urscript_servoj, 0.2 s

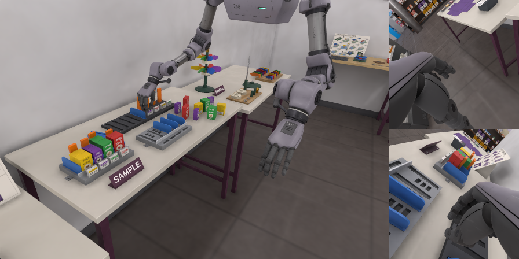R joints -24 26 98 32 -34 -11, 342 -393 104, 5 1 -100, 98 18 5, 16, tips 14 31 124, 22 62 126, 5 62 125, -11 40 66, -27 38 59. L joints 0 21 100 19 -62 4, 487 386 220, 0 0 -100, -100 0 0, 96, tips 15 12 123, 26 -105 124, 5 -106 125, -16 -106 122, -40 -102 103. Torso joints 740. Base. Camera 1128 608 660, -67 -57 -47, -66 75 4
servoj([-0.4150, 0.4466, 1.7120, 0.5604, -0.5987, -0.1966]) # right
rq_move(213) # right
set_thumb([0.014, 0.031, 0.124]) # right
set_index([0.022, 0.062, 0.126]) # right
set_middle([0.005, 0.062, 0.125]) # right
set_ring([-0.011, 0.040, 0.066]) # right
set_little([-0.027, 0.038, 0.059]) # right
servoj([-0.0018, 0.3697, 1.7426, 0.3331, -1.0845, 0.0700]) # left
rq_move(0) # left
set_thumb([0.015, 0.012, 0.123]) # left
set_index([0.026, -0.105, 0.124]) # left
set_middle([0.005, -0.106, 0.125]) # left
set_ring([-0.016, -0.106, 0.122]) # left
set_little([-0.040, -0.102, 0.103]) # left
set_torso([0.740])
set_base([0.000, 0.000, 0.0000])

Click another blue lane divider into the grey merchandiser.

servoj([-0.4039, 0.5919, 1.5988, 0.7764, -0.5304, -0.2833]) # right
rq_move(212) # right
set_thumb([0.015, 0.031, 0.124]) # right
set_index([0.022, 0.063, 0.126]) # right
set_middle([0.005, 0.063, 0.125]) # right
servoj([-0.0017, 0.3683, 1.7427, 0.3309, -1.0848, 0.0698]) # left
